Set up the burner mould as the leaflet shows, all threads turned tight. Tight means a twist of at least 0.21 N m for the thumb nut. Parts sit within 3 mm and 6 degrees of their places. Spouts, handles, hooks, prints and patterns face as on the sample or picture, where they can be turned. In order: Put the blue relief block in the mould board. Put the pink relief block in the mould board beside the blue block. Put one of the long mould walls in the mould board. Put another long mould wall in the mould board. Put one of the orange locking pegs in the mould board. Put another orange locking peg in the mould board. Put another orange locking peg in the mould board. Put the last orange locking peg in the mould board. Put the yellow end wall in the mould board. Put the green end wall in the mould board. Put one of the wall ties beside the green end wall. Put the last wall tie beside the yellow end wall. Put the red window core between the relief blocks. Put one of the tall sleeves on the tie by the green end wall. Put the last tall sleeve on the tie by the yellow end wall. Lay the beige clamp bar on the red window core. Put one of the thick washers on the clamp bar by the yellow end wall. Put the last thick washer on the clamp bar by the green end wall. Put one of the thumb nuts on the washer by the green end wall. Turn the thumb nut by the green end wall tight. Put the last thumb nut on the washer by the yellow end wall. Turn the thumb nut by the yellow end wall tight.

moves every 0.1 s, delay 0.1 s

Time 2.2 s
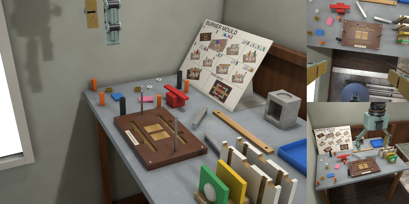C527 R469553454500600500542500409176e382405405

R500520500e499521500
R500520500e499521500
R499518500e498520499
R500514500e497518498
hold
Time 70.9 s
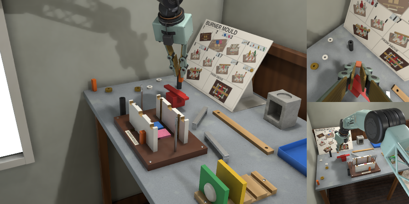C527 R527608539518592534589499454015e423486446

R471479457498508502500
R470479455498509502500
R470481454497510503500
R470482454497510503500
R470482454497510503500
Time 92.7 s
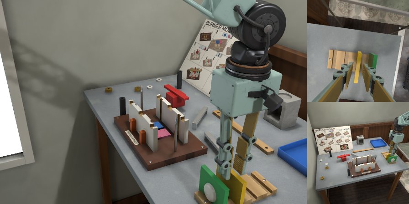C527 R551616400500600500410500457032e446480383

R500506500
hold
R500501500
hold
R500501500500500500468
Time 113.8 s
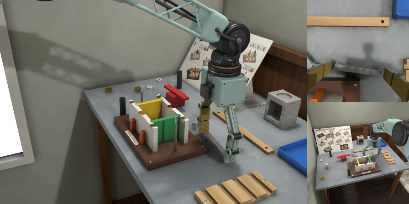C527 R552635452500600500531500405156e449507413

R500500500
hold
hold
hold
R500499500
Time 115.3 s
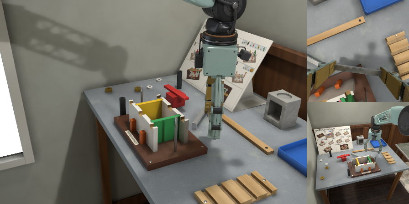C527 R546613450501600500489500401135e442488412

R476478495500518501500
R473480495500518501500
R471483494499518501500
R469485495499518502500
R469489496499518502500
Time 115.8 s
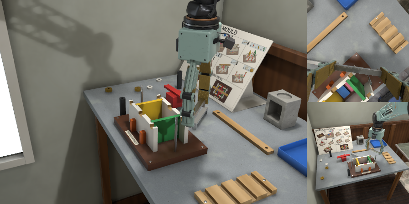C527 R532602448502600500457501410135e432469409

R470493497500518502500
R473496499500518502500
R476499500500518502500
R481501502500518501500
R485503504500518501500
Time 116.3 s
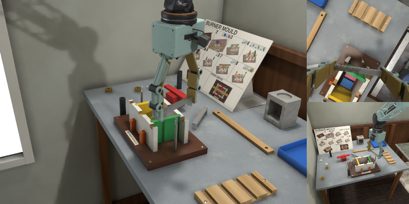C527 R518600447501600500429501430135e423456408

R491505507500517501500
R495507508499515501500
R499510508500512501500
R501513506500510500500
R501512503501507500500
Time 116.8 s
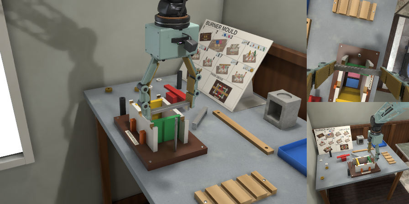C527 R515603451499600500412499452135e422456411

R501509502501504500500
hold
R500501500
hold
hold
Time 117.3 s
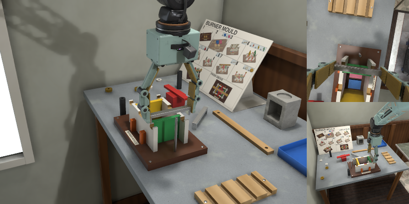C527 R515607451499600500410500456135e424459411

R500502500499500499500
R499505499
R499507500
R500507500
R501508500
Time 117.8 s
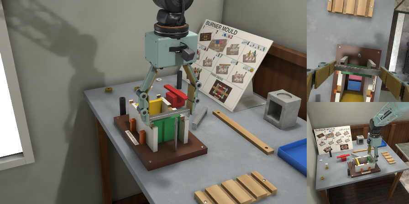C527 R515609451500600500410500456135e424459412

R500509500
R500511500
R500511500
R500511500
R500508500
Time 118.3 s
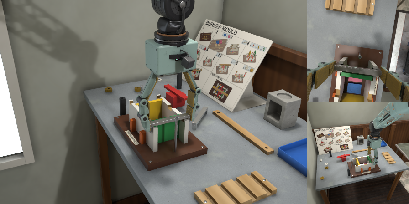C527 R515614451500600500410500456135e426461413

R500505500
R500503500
hold
hold
R500500500500501500513
hold
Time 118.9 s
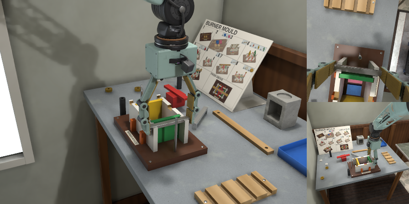C527 R515616451500600500410500456135e426463413

hold
hold
R500499500
R500492500
R501484501500499500500
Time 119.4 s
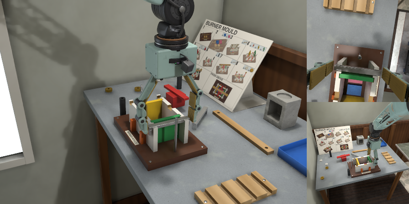C527 R515616451500600500410500457148e426463413

R505477507499497500500
R511477516499495500508
R519486530498491499500
R526496540498487499500
R530504546498485499500
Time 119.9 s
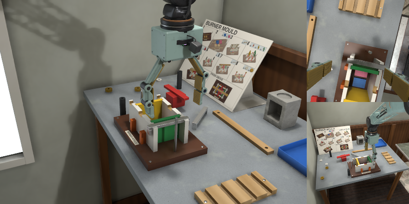C527 R520606460501600498414500448156e425463416

R531506546498484498500
R531505547499482497500
R531506547499482497500
R530510544499483496500
R527515542500484496500
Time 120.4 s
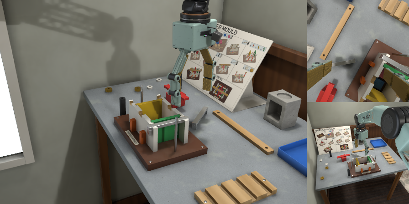C527 R536608483503600495434498425156e433489431

R522525533500485496500
R517536524500486496500
R510539515500489497500
R506534508501492497500
R503524503501495498500
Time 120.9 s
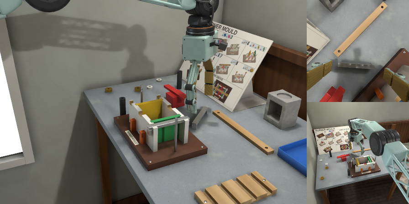C527 R545622496507600494453498411156e439517441

R502514501501497498500
R501507501
R500502500
hold
hold
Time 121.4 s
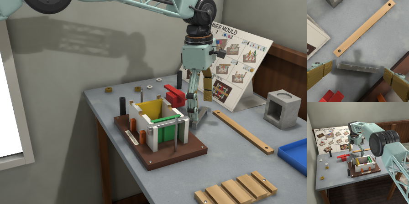C527 R545628497510599495457500410156e439518441

R500506500500499500500
R500513500
R500518500
R499515500
R499510500
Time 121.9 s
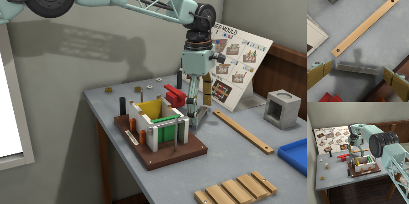C527 R545633497509599495458500409156e439521441

R500507500
hold
R500502500
R500500500500500500467
hold
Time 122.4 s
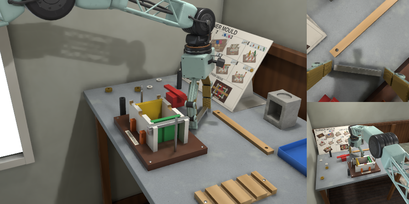C527 R545636496510599495458500409156e439522442

hold
hold
hold
hold
R500499500
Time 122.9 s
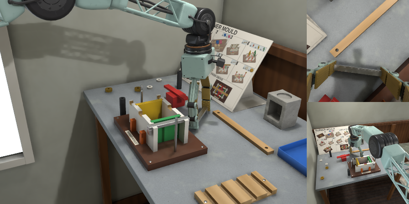C527 R545635497509599495458500409135e439522442

R500492500
R500482500500502500500
R498466500500506500500
R495455499500509500500
R489449498500512500500
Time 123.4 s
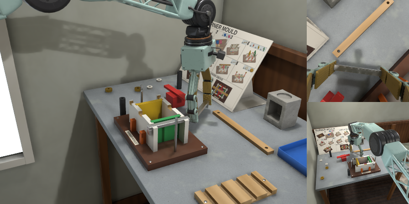C527 R545626497510599495453500412135e438518441

R483451497500514501500
R473462495499515501500
R464472494499514501500
R456482493499515501500
R451486492499516502500
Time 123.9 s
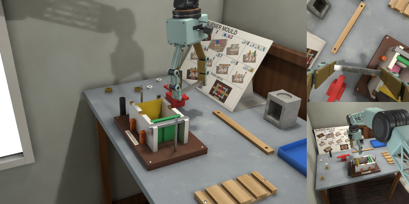C527 R532606494510599493432502427135e430492439

R448490491499516502500
R448491490499515502500
R451493491499514503500
R456497493499512503500
R466505494499510503500
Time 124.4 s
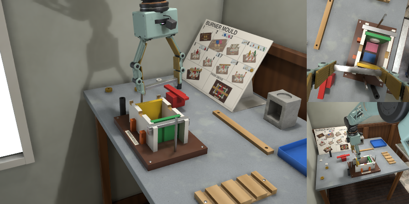C527 R506601490508599491415502448135e415465437

R475512496500507502500
R487515498500504502500
R495512500500502502500
R499506500
R500503500500501501500
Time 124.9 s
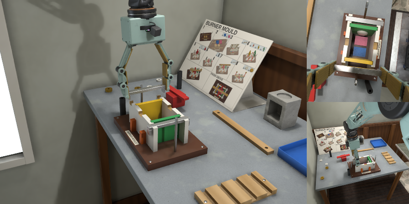C527 R497607489505599491410500456135e411460437

hold
hold
R500502500
R500504500499500499500
R500507500
R500507500
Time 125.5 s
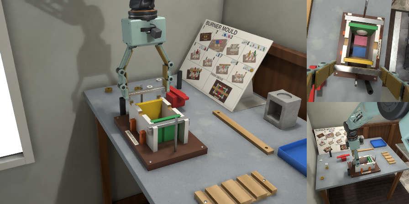C527 R497608489504599490410500457135e412462438

R500508500
R500509500
R500511500
R500512500
R500510500
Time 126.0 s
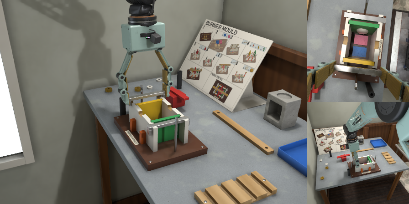C527 R497613489505599490410500457135e413464439

R500508500
R500505500
R500504499
hold
hold
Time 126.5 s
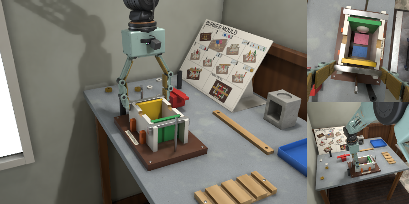C527 R497616489505599490410500457135e414466440

hold
R500501500500499500513
hold
hold
R500500500
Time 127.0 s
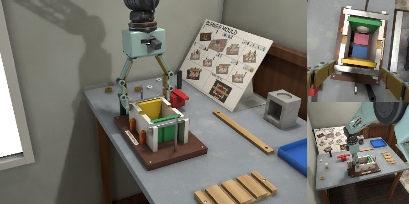C527 R497617488505599490410500456144e414466440

hold
hold
R500496500
R500489500
R500478501501500500500
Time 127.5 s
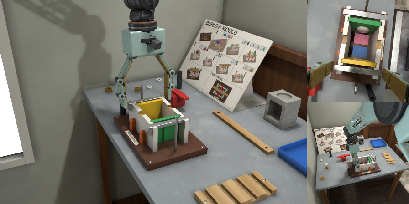C527 R497616488505599490410500456148e414466440

R501469502502500500500
R505463507503500502500
R512461517505499503500
R520470528507498504500
R526483537508498505500
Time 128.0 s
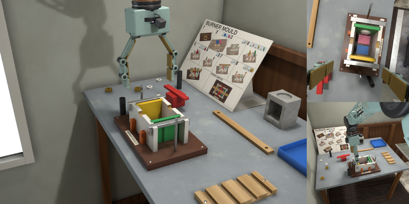C527 R500598493503600496410501455148e411460436

R530498542509498505460
R531508544510498505460
R529513542510498504460
R528518539510498504500
R525521536510498503500
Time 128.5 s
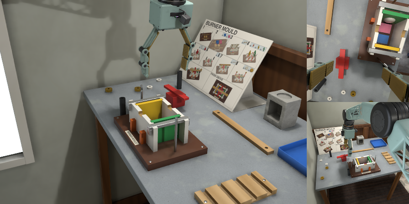C527 R515598514493599509412498452148e424483442

R522522531509499502500
R518525527508499502500
R513527519507499502460
R510527513506499502460
R506520507504500501460
